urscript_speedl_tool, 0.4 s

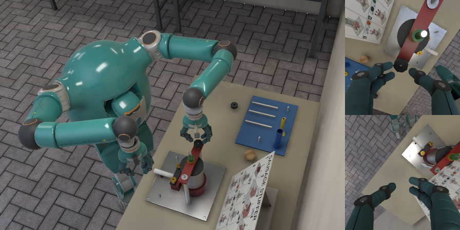R -223 1112 687, -1 100 1, 93 0 37, 27, tips 0 -22 145, 12 22 147, -12 21 147. L -25 1219 881, 0 100 0, -100 0 -1, 30, tips 0 22 145, 12 -28 147, -12 -23 146. Base. Camera 1463, -7 77 63, 100 10 0

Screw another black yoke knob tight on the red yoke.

speedl(in_tool([0.005, -0.001, -0.001, 0.00, 0.00, 0.00]), a=5) # right
rq_move(200) # right
set_thumb([0.000, 0.000, 0.000]) # right
set_index([0.000, 0.000, 0.000]) # right
set_middle([0.000, 0.000, 0.000]) # right
speedl(in_tool([-0.110, -0.059, -0.031, 0.00, 0.00, -1.01]), a=5) # left
rq_move(171) # left
set_thumb([0.000, 0.022, 0.003]) # left
set_index([0.000, -0.007, 0.000]) # left
set_middle([0.000, -0.015, 0.004]) # left
set_base([0.000, 0.000, 0.000])
